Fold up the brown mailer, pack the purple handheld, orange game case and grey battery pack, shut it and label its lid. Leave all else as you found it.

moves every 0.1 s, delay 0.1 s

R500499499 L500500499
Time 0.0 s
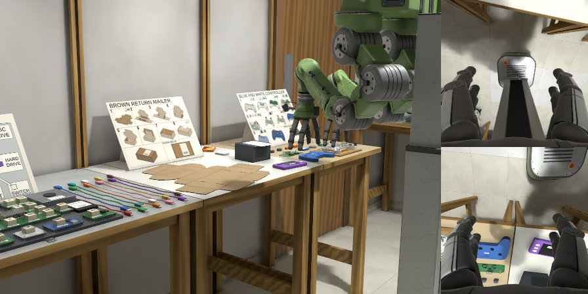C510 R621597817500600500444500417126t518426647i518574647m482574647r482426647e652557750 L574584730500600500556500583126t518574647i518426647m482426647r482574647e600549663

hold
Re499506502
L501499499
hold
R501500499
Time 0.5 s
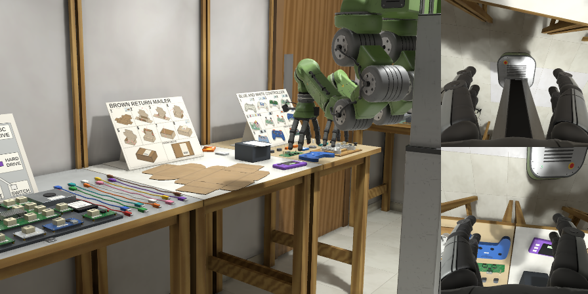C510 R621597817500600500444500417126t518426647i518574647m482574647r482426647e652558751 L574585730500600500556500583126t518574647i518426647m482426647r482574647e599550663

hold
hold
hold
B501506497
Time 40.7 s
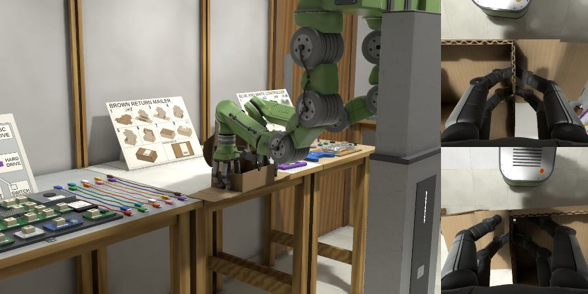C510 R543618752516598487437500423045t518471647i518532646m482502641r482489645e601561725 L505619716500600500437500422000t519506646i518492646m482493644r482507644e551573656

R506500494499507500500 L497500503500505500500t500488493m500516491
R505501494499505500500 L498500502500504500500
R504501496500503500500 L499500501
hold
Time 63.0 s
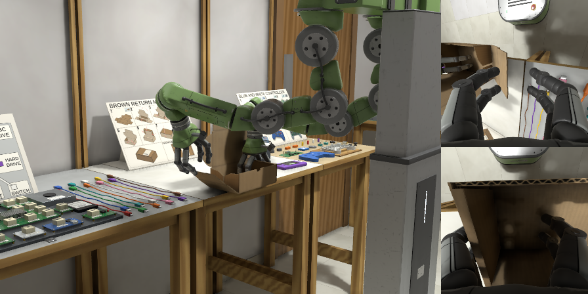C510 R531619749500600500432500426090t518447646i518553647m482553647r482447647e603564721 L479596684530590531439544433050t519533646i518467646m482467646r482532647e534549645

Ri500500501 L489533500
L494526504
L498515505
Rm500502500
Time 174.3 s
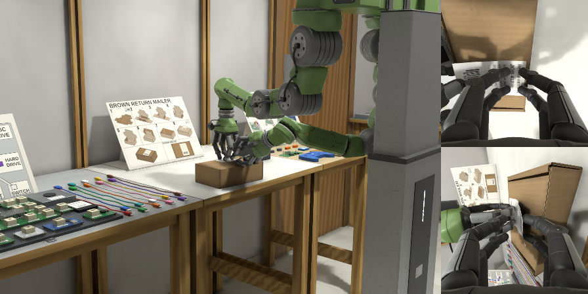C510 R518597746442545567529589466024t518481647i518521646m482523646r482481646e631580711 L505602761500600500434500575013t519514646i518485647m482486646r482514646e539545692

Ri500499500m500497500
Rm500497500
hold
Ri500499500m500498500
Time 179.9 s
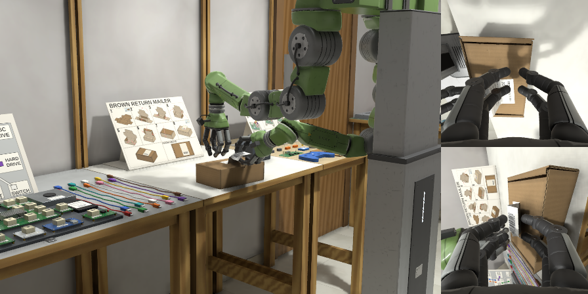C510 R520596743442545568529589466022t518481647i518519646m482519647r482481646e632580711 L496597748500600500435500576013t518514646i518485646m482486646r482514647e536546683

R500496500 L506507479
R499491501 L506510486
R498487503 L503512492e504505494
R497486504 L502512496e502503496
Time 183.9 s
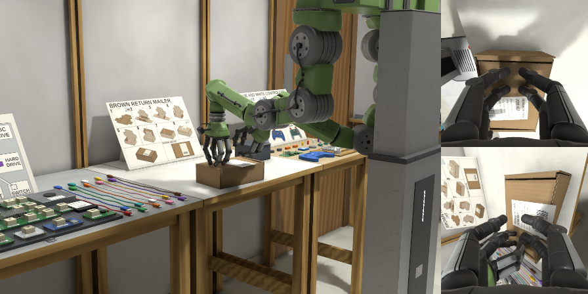C510 R519591744449569552548573451022t518481647i518519646m482519647r482481646e622578711 L497603739499600501435499576013t519514647i518485646m482486646r482515647e540551675

hold
hold
R508502491500502500500t500503500i500498500m500497500r500502500
R516506482500503500500t500502499i500497499m500496498r500503499 Lt500503501r500501501
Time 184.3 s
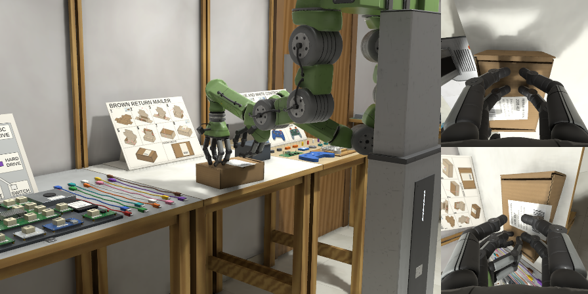C510 R520592744451571551549571449022t518481647i518519646m482519647r482481646e622577711 L497603738500600501435499576013t518515647i518485646m482486646r482515647e540551675

R520511478500504500500t500507498i500490497m500489496r500510497
R518516480500504500500t500501500i500499500m500499500r500501500
R511522488500503500500t500504499i500495499m500494499r500505499
R504526496t500498501i500503502m500504502r500497502
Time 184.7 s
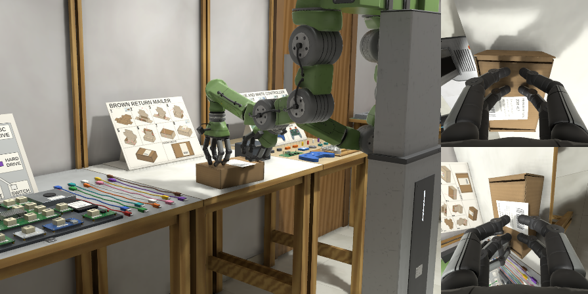C510 R527596736453571553546571447011t518486645i518513645m482512645r482487645e628578710 L497603738500600501435499576014t518515647i518485646m482486646r482515647e540551675

R498520502 Lr500501500
R495512506
R494506508 Lt501502500
R493501508
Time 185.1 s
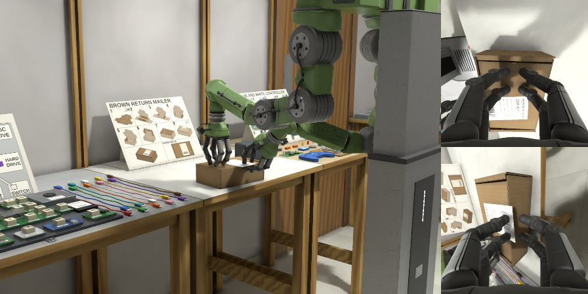C510 R527605737454571554546571446015t518484646i518516647m482515646r482485647e630579711 L497603739500600501435499576014t518515647i518485646m482486646r482515647e540551675

hold
R499499501 Lr500501501
R501500500 Lt500502501
Lt500499500i500504499m500504499r500497499
Lt500494498i500509497m500509497r500491497
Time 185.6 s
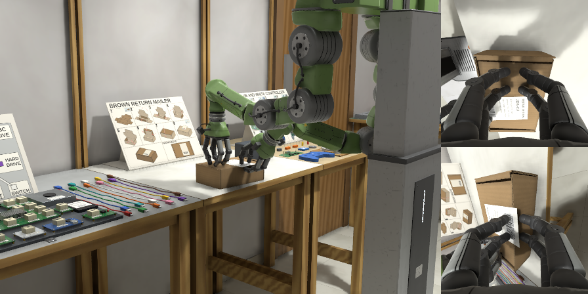C510 R525605739454571554546571446016t518484646i518516647m482515646r482484647e628579711 L497603739500600501435499576014t519515646i518485646m482486646r482515646e540551675

R500498500 Lt500492497i500512495m500512495r500488495
R499496500 Lt500500501i500497501m500496501r500503501
R500494500 Lt500505503
R500493499 Li500492503
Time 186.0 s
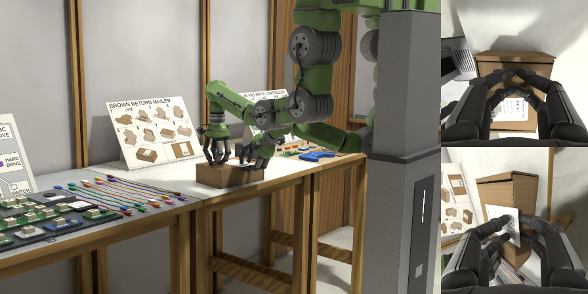C510 R525605739454571554546571446016t518484646i518516647m482515646r482484647e628579711 L496603739500600500435500576000t519509644i518493644m482493644r482508644e540551675

R500493500 Lt499507503
R500494501 Lt499507502r500503501
R499494502 Lt499507502r500503501
R498494502 Lt500507502
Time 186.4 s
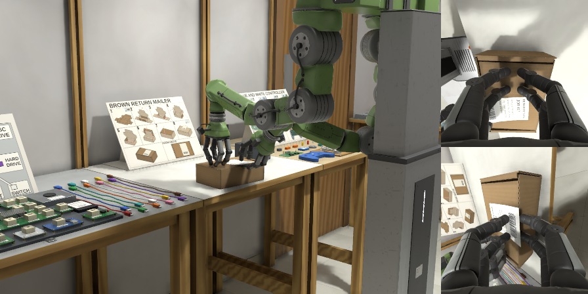C510 R525602739454571554546571446016t518484646i518516647m482516646r482484647e627579711 L497603738500600500435500576010t518512646i518486646m482486646r482513646e540551675

R497494503 Lt500507502
R497495504 Lt500507502r500503501
Lr500503501
Lt500507502r500503502
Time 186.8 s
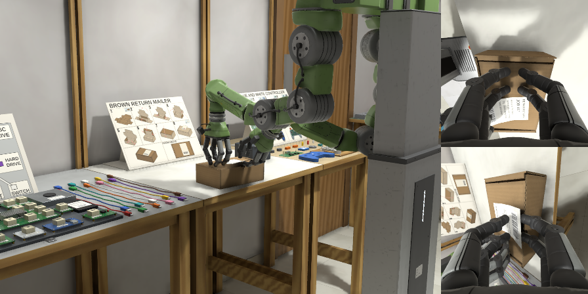C510 R523600741454571554546571446016t518484646i518516647m482516646r482484647e626578711 L497603738500600500435500576012t518514646i518486646m482486646r482514646e540551675

Lr500503502
Lt500506503
R500499500
R498495502500498500500
R497490503500496500500 Lt501504502r500503501
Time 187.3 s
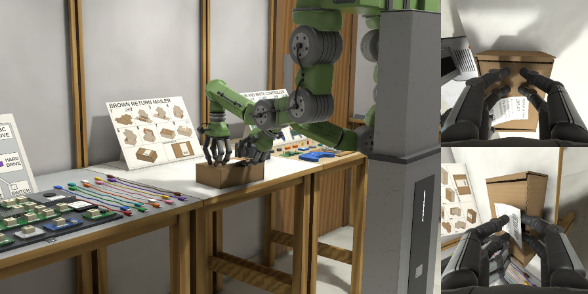C510 R523599741454571553546571446016t518484646i518516647m482516646r482484647e625578711 L497603738499600500435499576014t518516647i518486646m482486646r482514647e540551675

R497487504500495500500 Lr500503501
R497488504500496500500
R498492502 Lt500504501
R499497500500499500500
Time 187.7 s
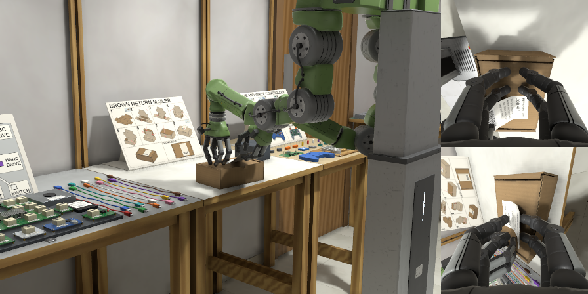C510 R522594743451571551549571449016t518484646i518516647m482516646r482484647e624578711 L497603739499600500435499576013t519515647i518486646m482486646r482515647e540551675

hold
Lr500502500
hold
Rt500502500i500497500m500498500r500503500 Lt500503501
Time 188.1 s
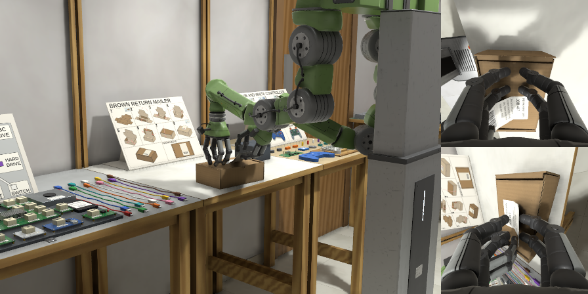C510 R521594743451571550550570449016t518484646i518516647m482516646r482484647e624578711 L497603739500600501435499576013t519515647i518486646m482486646r482515647e540551675

Rt500504500i500495500m500495500r500505500 L501505499
Rt500504500i500495500r500505500 L501506499
Rt500504500i500495500m500495500r500505500 L501506499
Rt500504500i500495500m500495500r500505500
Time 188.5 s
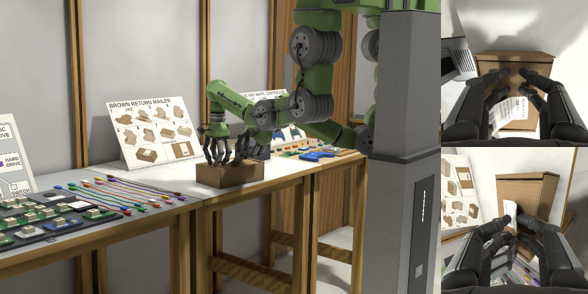C510 R522594743451571550550570449007t518488646i518511647m482511647r482489647e624578711 L497603739499600501435499576013t519515646i518486646m482486646r482515646e540551675

Rt500504500i500494500m500495500r500505500
Rt500504500i500495500m500495500r500505500
Rt500504501m500496500 L501506498r500502501
Rt500503498i500494497m500494497r500507497
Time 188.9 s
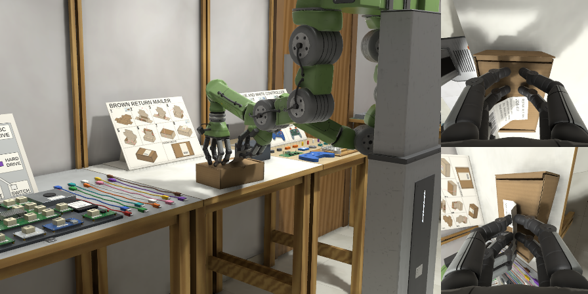C510 R521594743451571550550570449000t518492647i518507647m482507647r482493648e624578711 L496603739499600501435499576013t519514646i518486646m482486646r482515646e540551675

Rt500508495i500484492m500485492r500515492
Rt500514491i500476485m500477486r500523486
R500498500501500500500t500515492i500477486m500477486r500524486
R499496501501500501500i500478487 Lr500501502
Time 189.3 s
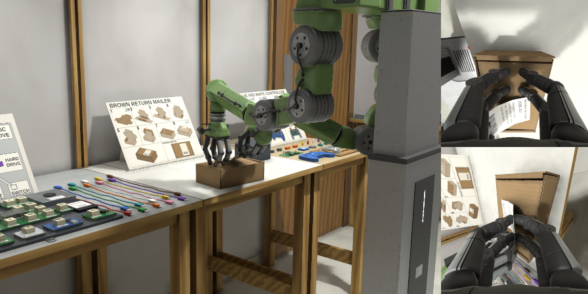C510 R522594743451571550550571449000t518494645i518504646m482506646r482495646e624578711 L496603739499600501435499576013t519514646i518486646m482486646r482515646e540552675

R497494502501500501500r500523487
R497494503502500502500
R497494503502500502500
R498494502502500502500
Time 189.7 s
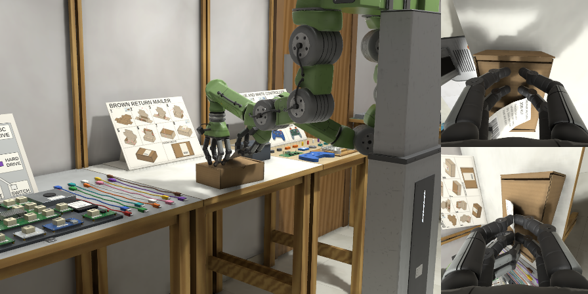C510 R520592744449569552548573451000t518494646i518504646m482505646r482495646e624578711 L496603739499600501435499576012t519514646i518486646m482486646r482514647e540552675

R498493502502500503500
R498493501503500503500 Lr500502501
R499495501
R500497500501500501500
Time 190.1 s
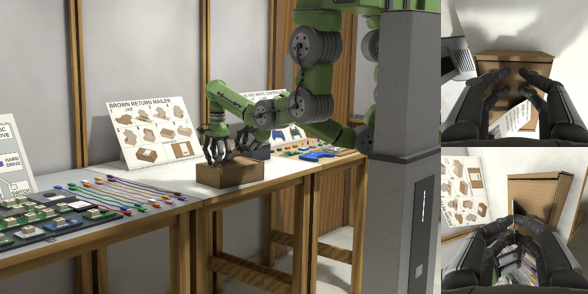C510 R519589745447565554546576454000t518494646i518504646m482505646r482495646e624578711 L496603739499600501435499576012t519514646i518486646m482486646r482514647e540552675

R500499500
Lt500505502
hold
hold
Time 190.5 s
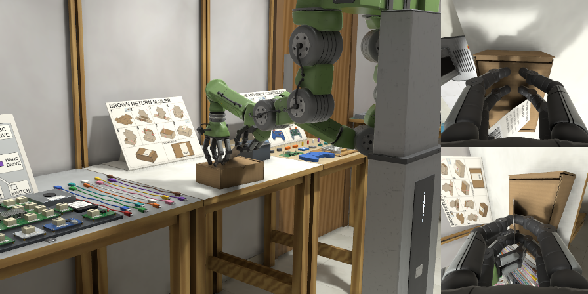C510 R519589745446565554545576454000t518494646i518504646m482505646r482495646e624578711 L496603739499600501435499576013t519514647i518486646m482486646r482514647e540552675

hold
R500500500
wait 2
R500499500t500513493i500481489m500480489r500521488 L501499499
R500499500501500500500t500511495i500484492m500483491r500517491 L501492499
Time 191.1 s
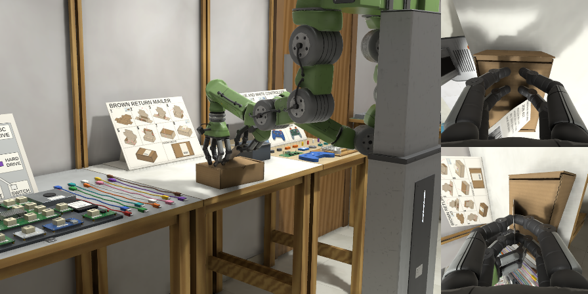C510 R519589745446565554545576454000t518494646i518504646m482505646r482495646e624578711 L497603739499600501435499576013t518515647i518486646m482486646r482515647e540552675

R500500500503501502500t500509496i500487494m500486493r500515493 L500483501
R500500499505502505500t500507497i500489495m500488494r500513494 L500476504t500498499r500499499
R501500499508503508500i500490495m500489495r500511494 L502477513t500496498
R501501499511504510500t500506497i500491496m500490495r500510495 L504482522499500499500
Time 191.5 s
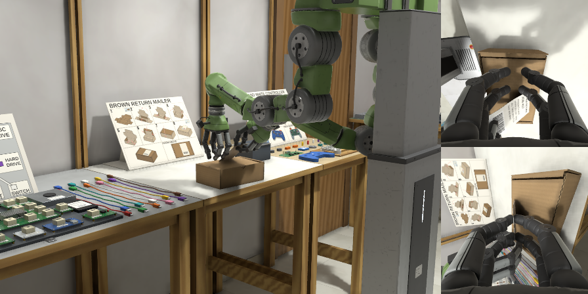C510 R519589745445559559541581457000t518493646i518505646m482506646r482495646e625578711 L496596740500600500435500576016t519517648i518486646m482486646r482515647e539548676

R500503499511504510500i500492496 L506488528498500499500
R499505499510503509500t500505498m500491496r500509496 L507490529498500499500t500499500
R500509499508501508500i500493497 L508496524499500499500
R502513498506500506500m500492497 L511501519
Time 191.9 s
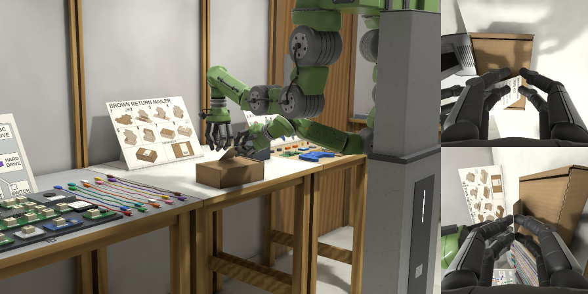C510 R518590745441542569527591469000t518493646i518505646m482506646r482494646e629580711 L499591752502600497435503576013t519515647i518486646m482486646r482515646e536541686

R503513497504500504500r500508497 L513505514
R502511497 L514506512
R502509498501500501500 L512506510
R502508498r500508496 L510506508
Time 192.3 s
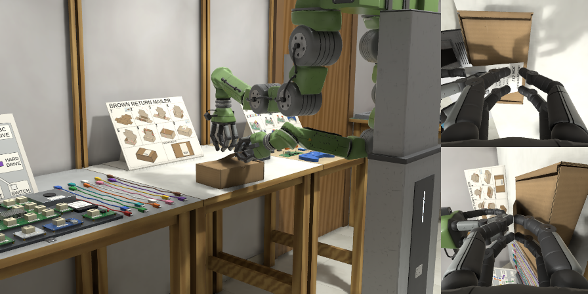C510 R519595745439535571523594473000t518493646i518505646m482506646r482494647e632581711 L504593758502600497435503576013t519515647i518486646m482486646r482515646e537541691

R501506499t500505498 L506504504
Ri500493497
hold
hold
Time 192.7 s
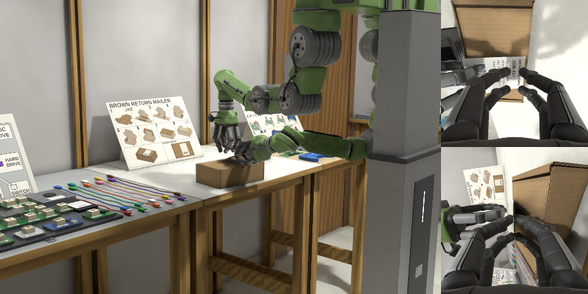C510 R519597745439535571523594473000t518493646i518505646m482506646r482494646e633581711 L506595760502600497435503576013t519515647i518486646m482486646r482515646e538541692

hold
hold
L500505500
R501500498 L500510500499500499500
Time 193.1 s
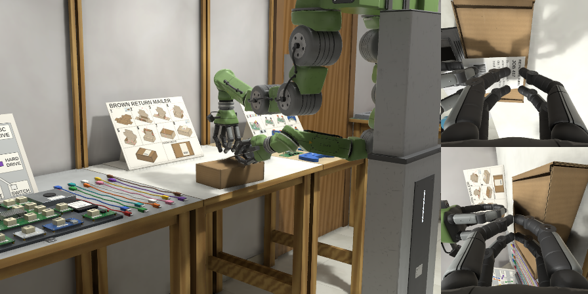C510 R519597745439535571523594473000t518493646i518505646m482506646r482494646e633581711 L506595760502600498435503576013t519515647i518486646m482486646r482515646e538542692

R500499498499500498500 L501513500
R500499499496500496500 L501512499
R500498500495500496500 L501511498501500501500
R500498500495500496500 L502508498502500502500
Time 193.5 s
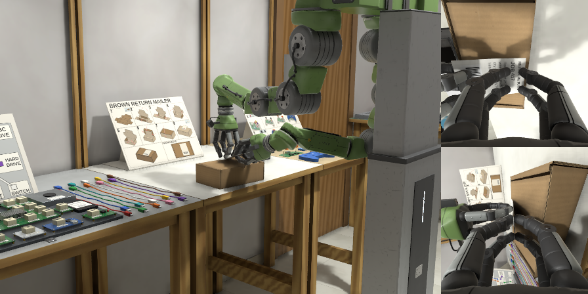C510 R519597744441540570526592470000t518493646i518505646m482506646r482494646e632581711 L506600760503600497435504576013t519515647i518486646m482486646r482515646e538543693

R500498500495500496500 L502507498503500502500
R500499500496500496500 L502506498
L501506498
L501506498500500500500
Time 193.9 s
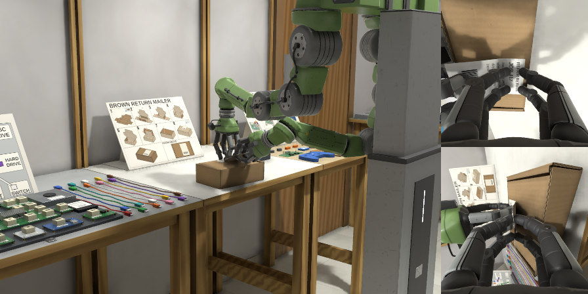C510 R519597745443547567531588464000t518493646i518506647m482506646r482494646e630580711 L506602760500600500435500576012t519514646i518486646m482486646r482515646e539546691

hold
Lm500500501
Rt500503498i500495497m500494497r500506497
Rt500501499i500498499m500498499r500502499 Lr500500501
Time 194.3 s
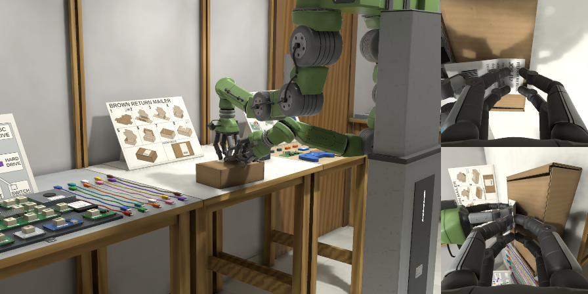C510 R519597745443547567531588464000t518493646i518506647m482506646r482494646e630580711 L506602760500600500435500576012t519514646i518486646m482486646r482514646e540547691

Rt500499500i500501500m500501500r500499500
Rt500499500i500501500m500502500r500499500 Li500499501
Rt500498500i500502500m500502500r500498500
Rt500497500i500502500m500503500r500497500 Lt500501501
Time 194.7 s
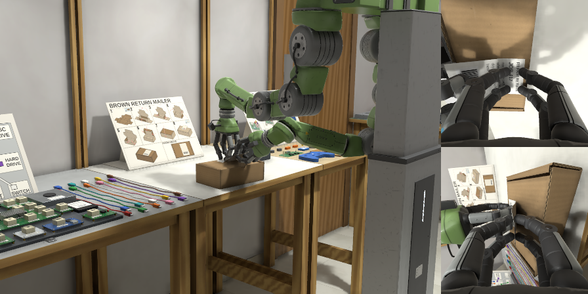C510 R519597745443547567531588464000t518492646i518507647m482508646r482493647e630580711 L506602760500600500435500576012t519514646i518486646m482486647r482514647e539547691

Rt500494500i500507500m500507500r500493500
R500499500t500491500i500511500m500512500r500490500 Lm500499501
Rm500513500
Rm500510500
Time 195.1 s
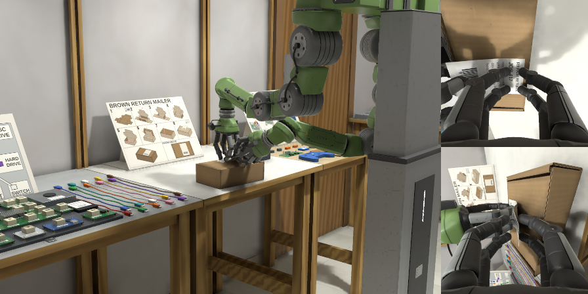C510 R519597745443547567531588464016t518483646i518516647m482516646r482485646e630580711 L506602760500600500435500576012t519514647i518486647m482486647r482514647e539547691

Rt500499501m500506500 Lr500501500
Rr500499500 Lt500502500
R500500499m500501500
Rm500499500
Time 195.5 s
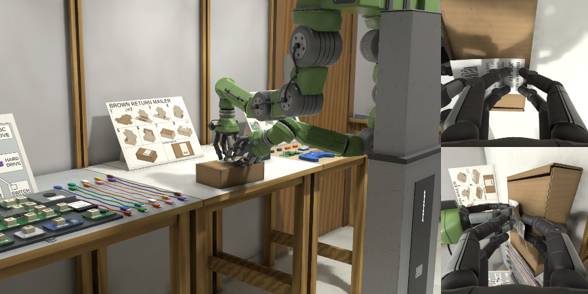C510 R519597745443547567531588464022t518481647i518519647m482524647r482481647e630580711 L506602760500600500435500576012t519514646i518486647m482486647r482514646e539547691

Rm500498500 Li500499501
Rm500497500 Lm500499500r500501501
R500499500499500500500m500497500 Lt499502501
R500500500498500499500m500497500
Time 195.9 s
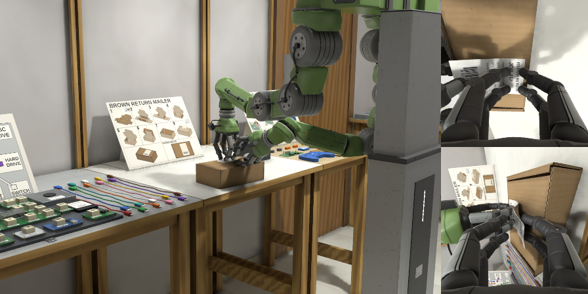C510 R519597745443547567531588464022t518481647i518519647m482522647r482481647e630580711 L506602760500600500435500576012t519514646i518486647m482486647r482514646e539547691

Rm500497500
hold
Lt500502501
Lm500501500r500502501
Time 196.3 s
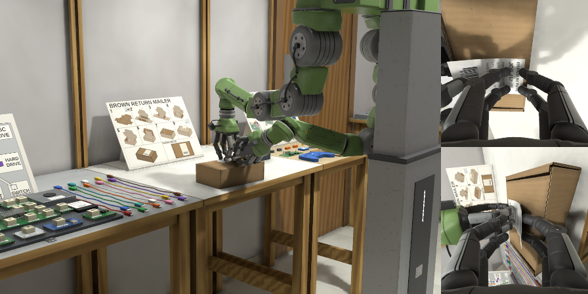C510 R519597745443549566532587463022t518481647i518519647m482519646r482481647e629580711 L506602760500600500435500576013t518514646i518486647m482485647r482514646e540547691

hold
hold
hold
Lt501502502
Lm500499500
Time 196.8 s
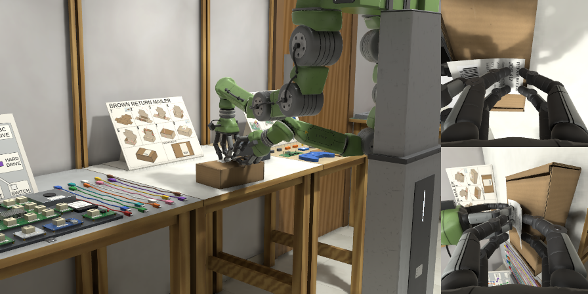C510 R519597745443549566532587463022t518481647i518519647m482518646r482481647e629580711 L506602760500600500435500576013t518514646i518486647m482486647r482514646e540547691

hold
hold
Lt500503501
Rm500501500 Li500500499
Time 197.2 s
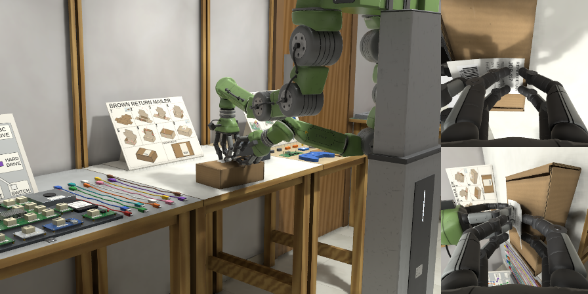C510 R519597745443549566532587463022t518481647i518519647m482518646r482481647e629580711 L506602760499600501435499576013t519514647i518485647m482485647r482514647e540547691

R500499499
R501499498
hold
R502499498 Lt500504501
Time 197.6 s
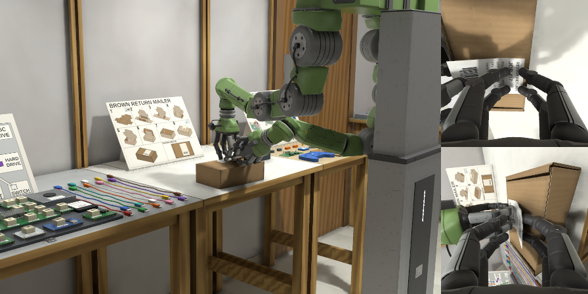C510 R519597744444549567532587463022t518481647i518519647m482520647r482481647e629580711 L506602760499600501435499576012t519514647i518485646m482485647r482514646e540547690

R503499497m500499500
R503499496
hold
Rm500498499 Lt500505502
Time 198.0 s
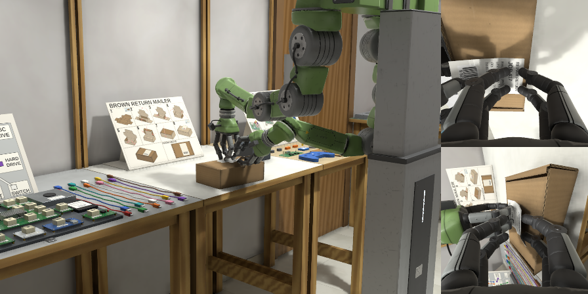C510 R519597744444549567532587463022t518481647i518519647m482520648r482481647e630580711 L506602760500600501435499576012t519513646i518485646m482485647r482514646e540547690

Lr500503502
Rm500497498
Lt500505502
hold
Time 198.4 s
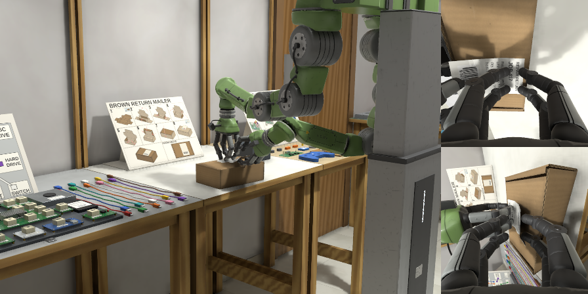C510 R520597744444549567531587463022t518481647i518519647m482520647r482481647e630580711 L506602760500600501435499576013t519514646i518485646m482485647r482514646e540547690

Lt500505502
hold
hold
R501499498m500499499 Lt500505502
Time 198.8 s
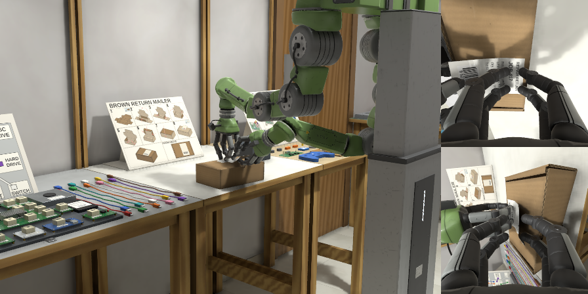C510 R520597744444549567531587463022t518481647i518519647m482518647r482481647e630580711 L506602760500600501435499576013t519514646i518485646m482485647r482514647e540547690

hold
R501499498m500500499
R501500498m500501501 Lt500506502
R501500499
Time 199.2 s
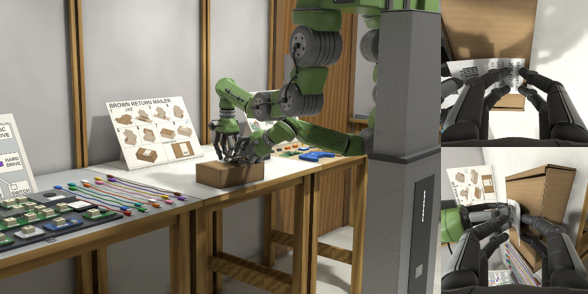C510 R520597743444549567531587463022t518481647i518519647m482517646r482481647e630580711 L506602760500600501435499576013t519514647i518485646m482485647r482515647e540547690

hold
hold
R502499497501500500500
R504497495
